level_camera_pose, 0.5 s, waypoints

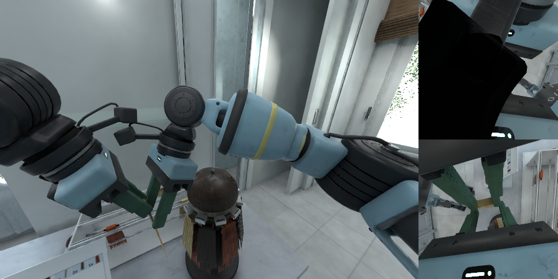R -107 225 209, -32 91 -27, -63 1 78, 45. L -123 193 197, 37 88 30, 63 0 -78, 27. Base. Camera 597, 0 34 94, 100 0 0
R473556302468591473437501578045 L469548299537588530563500422027 B500500500

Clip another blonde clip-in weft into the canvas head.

R473556302468591473437501578034 L469548299537588530563500422039
